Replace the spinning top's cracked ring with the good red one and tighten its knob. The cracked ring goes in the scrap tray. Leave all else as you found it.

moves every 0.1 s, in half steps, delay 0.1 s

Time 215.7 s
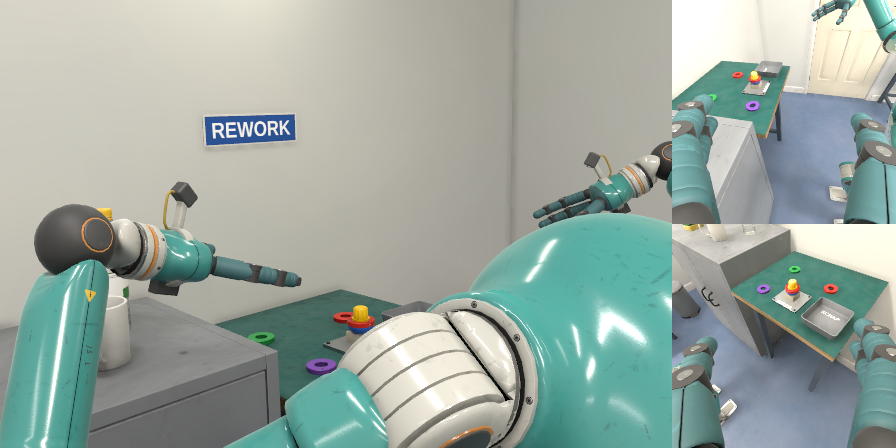C510 R603554542413548507508500600126t500425646i512574647m488574647e670578487 L473548443555532577580506441126t500575645i512426647m488426647e447592358

hold
R500494500 L500494500
R502480500e490496510 L502480498e500476492
R502464498502500502500e486488516 L502462498502500502500e502454484
R500450498e486476516 L502448498e502440486
R502446498e490466516 L502444498e502438490
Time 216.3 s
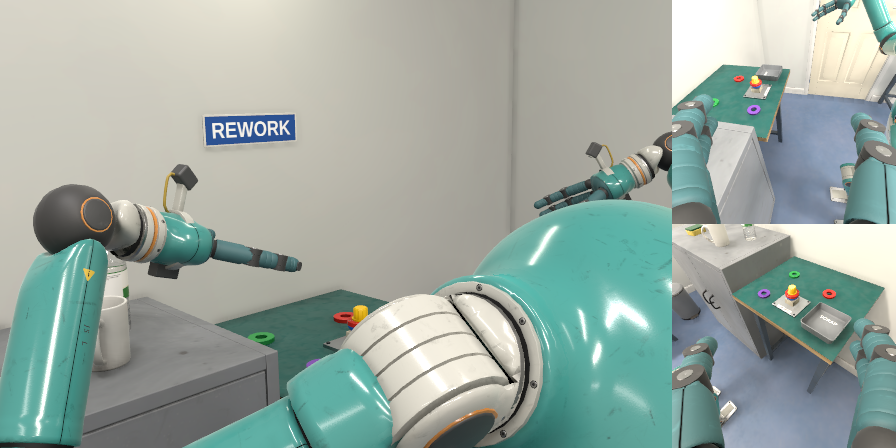C510 R604548542412547507508499600126t500425646i512574647m488574647e668577489 L473542443554532578580507441126t500575645i512426647m488426647e447586356

R502448500500500500500e492462514 L502446500e504440492
R500458500e494466506 L500454500500500500500e510448490
R500458500e496464504 L500458500e514450490
R500456498502500500500e498462504 L502458500e514448488
R500460500e498464504 L500462500e516450486
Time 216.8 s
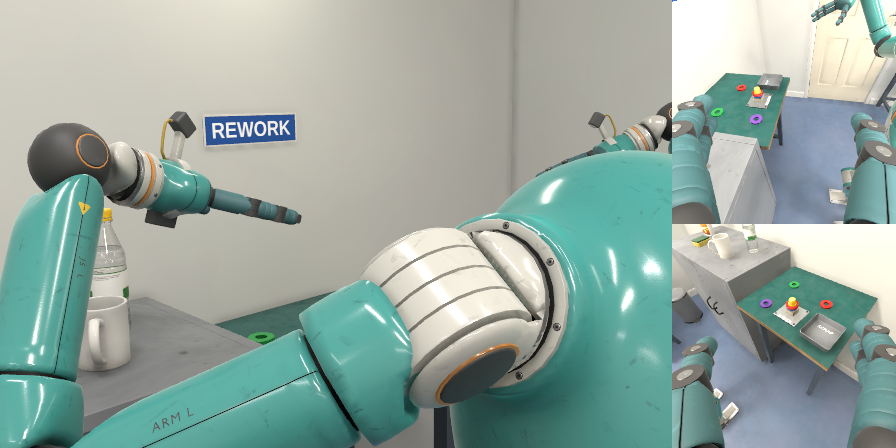C510 R604534542412547507508499600126t500425646i512574647m488574647e666567492 L474528443554532578580507441126t500575645i512426647m488426647e448571354

R498466500500500500500e498466502 L498468500e520452486
R498478502498500498500e498470498 L496482502e526460482
R496496504496500496500e498484500 L496500506498500498500e518478486
R496506504 L496510504
hold
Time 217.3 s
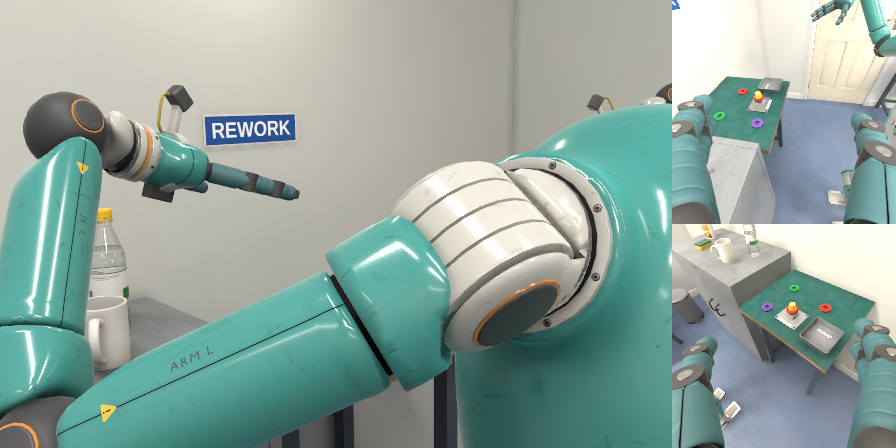C510 R603529542413549506507500600126t500425646i512574647m488574647e665559493 L473523443555532577580506441126t500575645i512426647m488426647e454559350

hold
hold
E515500
hold
hold
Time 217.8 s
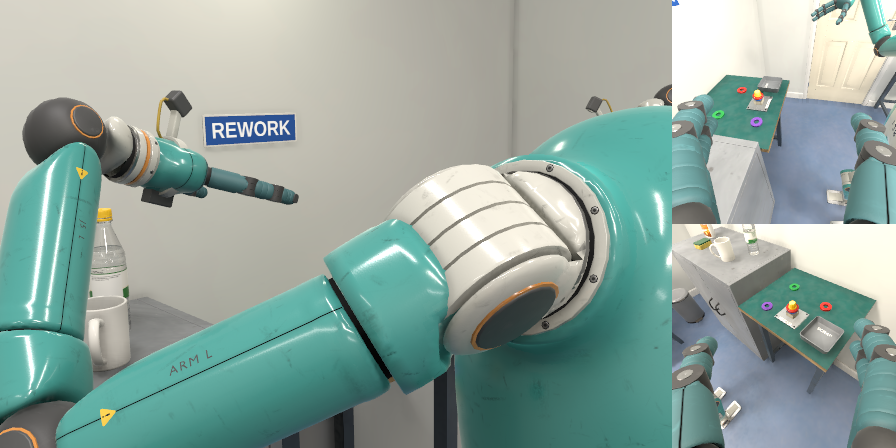C510 R603529542413549507508500600126t500425646i512574647m488574647e665559493 L473523443555532577580506441126t500575645i512426647m488426647e454560350

L500498500
hold
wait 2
B501498500
B503495499
B506490497
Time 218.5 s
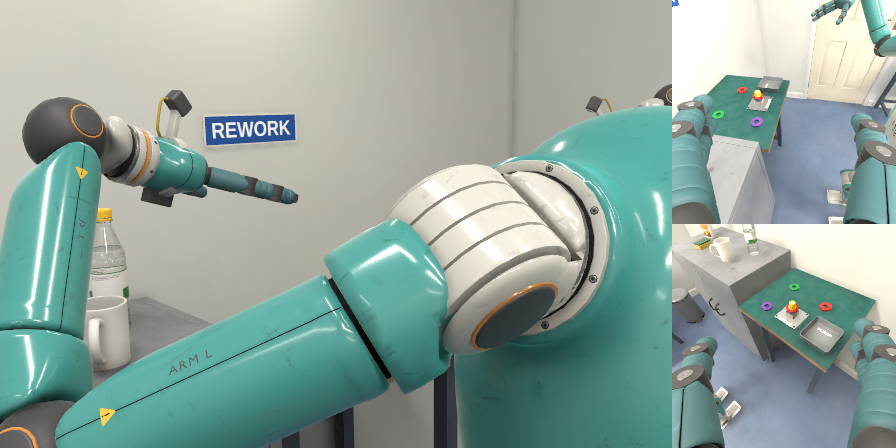C510 R603529542413549507508500600126t500425646i512574647m488574647e665559493 L473523443555532577580506441126t500575645i512426647m488426647e454560350

B509485496
B512481496
B514477495
B516474494
B518471493
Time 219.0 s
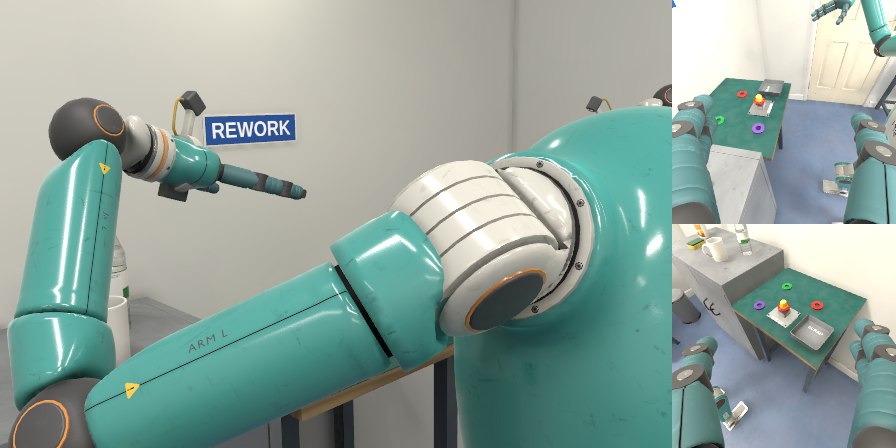C510 R607529552413549508509500600126t500425646i512574647m488574647e668559502 L475523455556532577579506440126t500575645i512426647m488426647e455560362

B520468492
B521465491
B522464491
B523463491
B523462491
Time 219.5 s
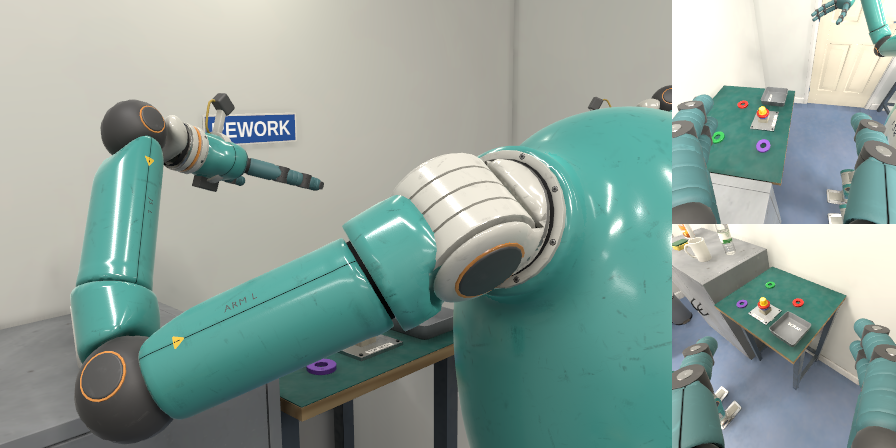C510 R615529571413549511512500599126t500425646i512574647m488574647e675559519 L481523478558532575578506437126t500575645i512426647m488426647e457560386

B523462491
B523463491
B522464492
B521465492
B520468492
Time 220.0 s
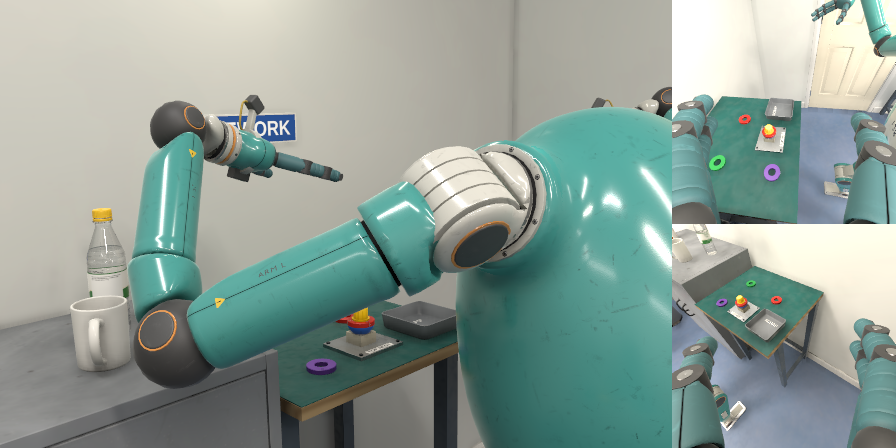C510 R625529593414549514515500599126t500425646i512574647m488574647e683559539 L487523505561532573575506435126t500575645i512426647m488426647e461560413

B518470493
B516473494
B514477494
B512481495
B510485496
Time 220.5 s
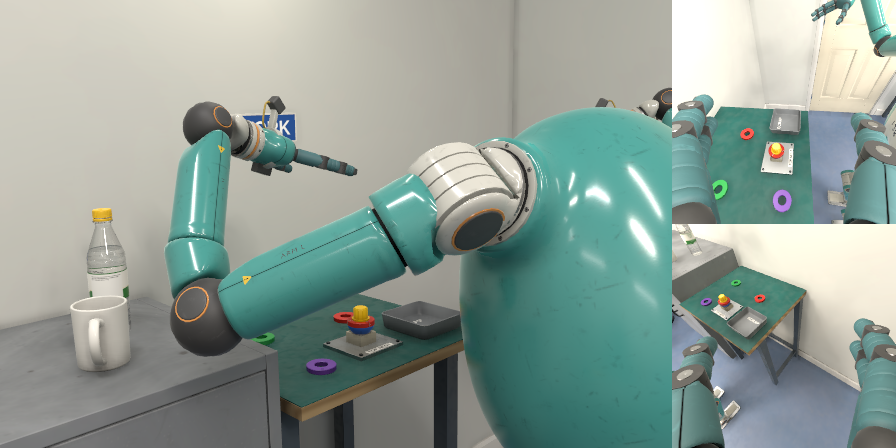C510 R634529610414549516518500598126t500425646i512574647m488574647e690559555 L494523526563532571574506433126t500575645i512426647m488426647e465560434

B507489498
B504494499
hold
hold
hold
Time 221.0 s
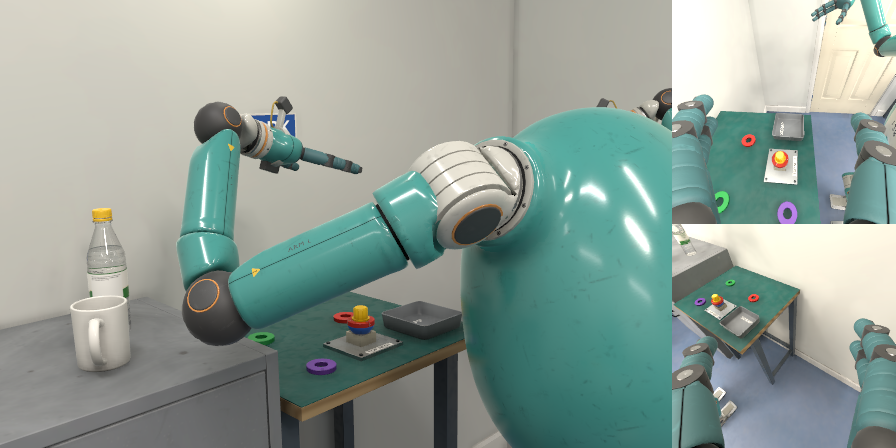C510 R636529616414548516519500598126t500425646i512574647m488574647e692559560 L496523532563532571573506432126t500575645i512426647m488426647e466560441

hold
hold
E504503
E523518
E554542
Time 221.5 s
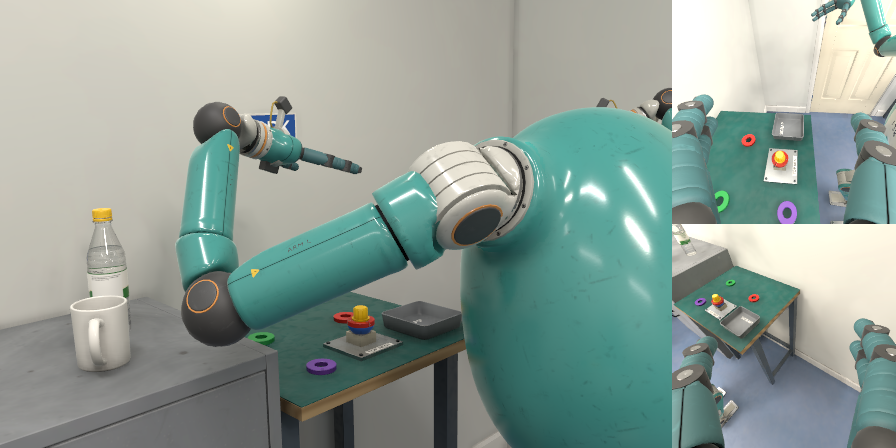C510 R636529615414549516519500598126t500425646i512574647m488574647e692559560 L495523532563532571573506432126t500575645i512426647m488426647e466560441

E587566
E608582
E610584
E593571
E560546
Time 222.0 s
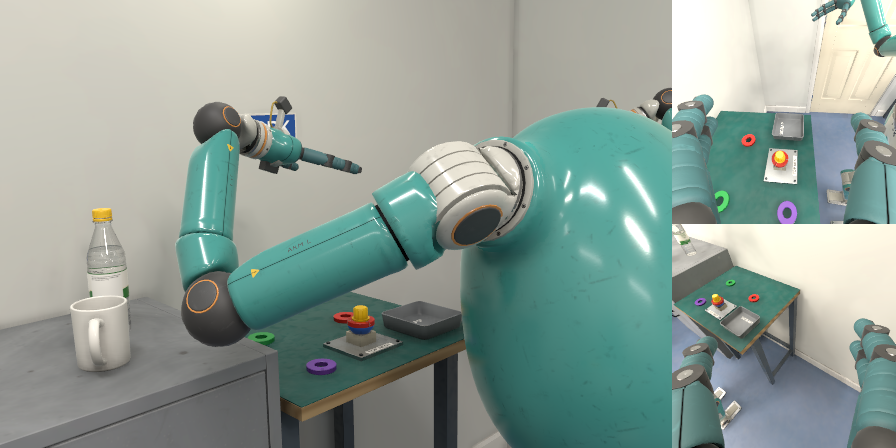C510 R636529615414549516519500598126t500425646i512574647m488574647e692559560 L495523532563532571573506432126t500575645i512426647m488426647e466560441

hold
hold
hold
hold
hold
